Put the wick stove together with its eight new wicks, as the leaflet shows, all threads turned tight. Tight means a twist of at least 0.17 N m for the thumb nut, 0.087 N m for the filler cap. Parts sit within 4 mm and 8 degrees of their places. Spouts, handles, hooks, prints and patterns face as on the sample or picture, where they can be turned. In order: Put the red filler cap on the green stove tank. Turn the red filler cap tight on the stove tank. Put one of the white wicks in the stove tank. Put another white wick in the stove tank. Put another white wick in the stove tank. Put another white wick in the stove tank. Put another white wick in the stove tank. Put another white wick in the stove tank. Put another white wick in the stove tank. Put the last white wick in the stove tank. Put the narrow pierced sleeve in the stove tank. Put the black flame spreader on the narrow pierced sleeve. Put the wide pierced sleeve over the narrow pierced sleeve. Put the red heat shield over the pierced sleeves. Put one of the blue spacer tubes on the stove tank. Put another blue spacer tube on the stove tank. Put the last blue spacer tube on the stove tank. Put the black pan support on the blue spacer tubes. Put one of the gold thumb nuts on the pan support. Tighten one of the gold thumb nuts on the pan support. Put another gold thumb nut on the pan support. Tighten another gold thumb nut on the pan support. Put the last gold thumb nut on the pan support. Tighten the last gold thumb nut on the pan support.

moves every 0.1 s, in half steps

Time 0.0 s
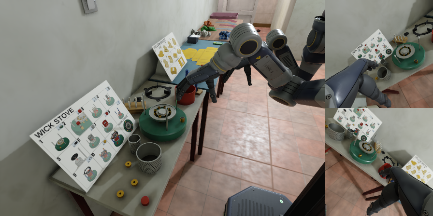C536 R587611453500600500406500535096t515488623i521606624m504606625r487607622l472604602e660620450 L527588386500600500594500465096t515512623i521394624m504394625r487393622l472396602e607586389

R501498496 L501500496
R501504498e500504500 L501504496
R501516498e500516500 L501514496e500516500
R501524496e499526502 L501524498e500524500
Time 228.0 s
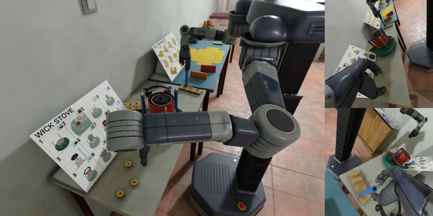C536 R536631547500600500496500400030t514524624i524569625m506569625r490540566l478539560e607589564 L482608340500600500507500400039t515480624i523427626m506426626r490460565l479461560e554570323

R503536499
R502534501
R502530501e501508496
R503516499
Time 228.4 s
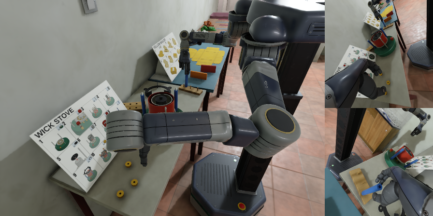C536 R535639547500600500496500400030t514524624i524569625m506569625r490540566l478539560e607592562 L482608340500600500507500400039t515480624i523427626m506426626r490460565l479461560e554570323

R502504501
hold
hold
Rt501505500i500496500m500496500
Ri500495500m500495500
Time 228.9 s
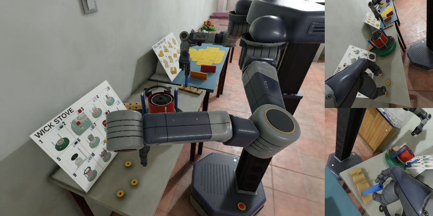C536 R535641547500600500496500400025t515527624i524567625m506567625r490540566l478539560e607592562 L482608340500600500507500400039t515480624i523427626m506426626r490460565l479461560e554570323

Rt500505500i500495500m500495500
Rt500504500i500495500m500495500
Rt500504500i500495500m500495500
Rt500505500i500495500m500495500
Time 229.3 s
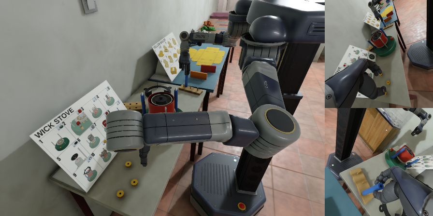C536 R535641547500600500496500400015t515531625i524561626m506561626r490540566l478539560e607592562 L482608340500600500507500400039t515480624i523427626m506426626r490460565l479461560e554570323

Rt500500499i500494500m500495500
Rt500504499i500498499m500498499
Rt501511497i499497498m500497498r500500498l501501498
Rt502517495i499496498m500496497r500500497
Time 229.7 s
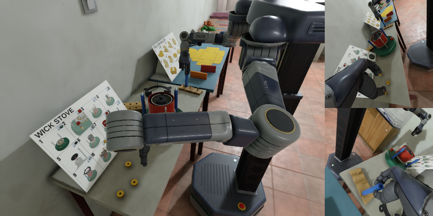C536 R535641547500600500496500400013t515532624i524560625m506560625r490540565l479539559e607592562 L482608340500600500507500400039t515480624i523427626m506426626r490460565l479461560e554570323

R502496501i499494498m500494497r500500497l501500497
R502476501i498493498m500493497r500500497l501500497
R503454499t501513496i498492498m499492497r500500497
R501436496499504502500r500500497l500500498
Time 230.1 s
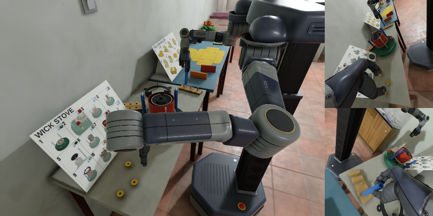C536 R535634547500600500496500400011t515534624i524560626m506560625r490540561l479539555e607590563 L482608340500600500507500400039t515480624i523427626m506426626r490460565l479461560e554570323

R500422494500508500500r500500497l500500498e503468514
R497410481500512500500e498462516
R492406467500514500500r500501498l500501498e494466515
R488414448500514500500e486472514
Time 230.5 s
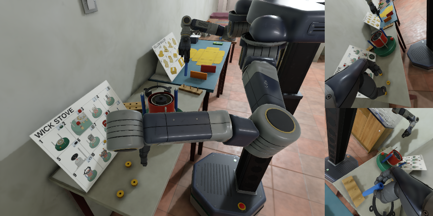C536 R534614541500600501486501401011t515533624i524559626m506560625r490540558l479540553e607583566 L483608340500600500507500400039t515480624i523427626m506426626r490460565l479461560e554570323

R483422433498514499500e480474513
R479434423498518499500r499501499l500501499e474476511
R477446416500522500500e470478510
R477456411499522502500e462478509
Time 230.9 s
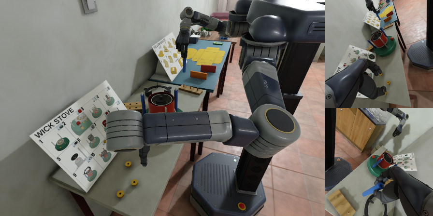C536 R528600523500600501472501404011t515533624i524559626m506560625r490541557l478541552e602577569 L482608340500600500507500400039t515480624i523427626m506426626r490460565l479461560e554570323

R477462407497522501500r500501499l500501499e456476508
R475470404498522499500e446474507
R474476404500522500500e436470505
R474480402499520502500e425466498
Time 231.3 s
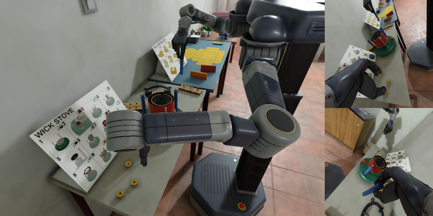C536 R523595504500600501459501409011t515533624i524559626m506560625r490542556l478542551e589571570 L482608340500600500507500400039t515480624i523427626m506426626r490460565l479461560e554570323

R473484401497518501500e419462494
R473488401497518501500e410458484
R474490402500518500500e404458477
R474492402500518500500e400454465
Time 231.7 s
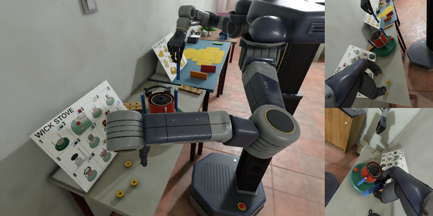C536 R516592479501600501446501416011t515533624i524559626m506560625r490542556l478542551e569561567 L482609340500600500507500400039t515480624i523427626m506426626r490460565l479461560e554570323

R473492401499518502500e402450455
R473492401499518502500e402452442
R473492401499520502500e405456430
R473492401499522502500e411456420
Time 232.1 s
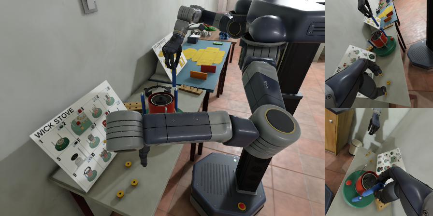C536 R509590456500600501434501425011t515533624i524559626m506560625r490542556l478542551e547550554 L482608340500600500507500400039t515480624i523427626m506426626r490460565l479461560e555570323

R473494401497522501500e421458411
R472494403497524501500
R474494404500526500500
R474494404500518500500e447482395
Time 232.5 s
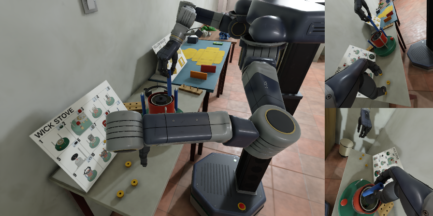C536 R502589434501600500422501437011t515533624i524559626m506560625r490542556l478542551e530542533 L482609340500600500507500400039t515480624i523427626m506426626r490460565l479461560e555570323

R474498408e460492405
R482506431499502502500e475498428
R489512457
R496508483
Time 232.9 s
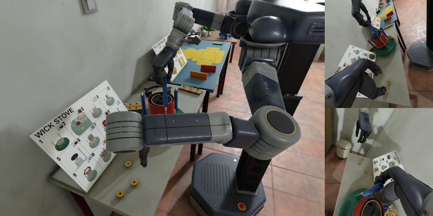C536 R498591420500600500421500439011t515533624i524559626m506560625r490542556l478542551e524541516 L482609339500600500507500400039t515480624i523427626m506426626r490460565l479461560e555570323

hold
hold
hold
R502498501
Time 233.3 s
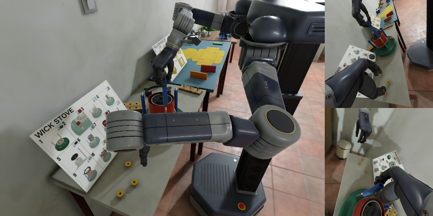C536 R498591420500600500421500439011t515533624i524559626m506560625r490542556l478542551e524541516 L482608340500600500507500400039t515480624i523427626m506426626r490460565l479461560e555570323

hold
hold
R503504499
R501512496
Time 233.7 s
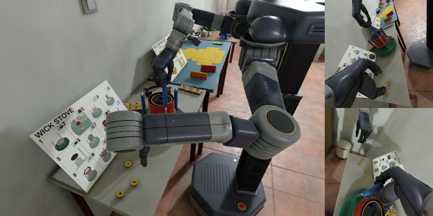C536 R498592419500600500421500439011t515533624i524559626m506560625r490542556l478542551e524542515 L482608340500600500507500400039t515480624i523427626m506426626r490460565l479461560e555570323

R501512496
R502508501
R501512503t502513496i498492497r500501499
R503516503
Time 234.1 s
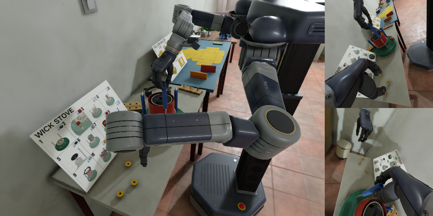C536 R497595419500600500421500439011t515533624i523559626m506560625r490543556l478542551e523543515 L482609340500600500507500400039t515480624i523427626m506426626r490460565l479461560e555570323

R504510501
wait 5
R503498503
hold
R503498503
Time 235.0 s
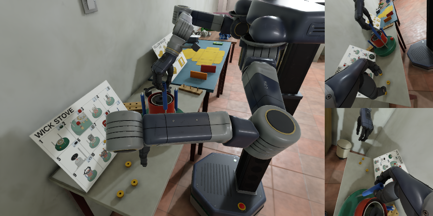C536 R498596419500600500421500439011t515533624i523559626m506560625r490543556l478542551e523544515 L482609340500600500507500400039t515480624i523427626m506426626r490460565l479461560e555570323

hold
hold
R503508508496500500500
R504522512491500501500
R504538510493500502500
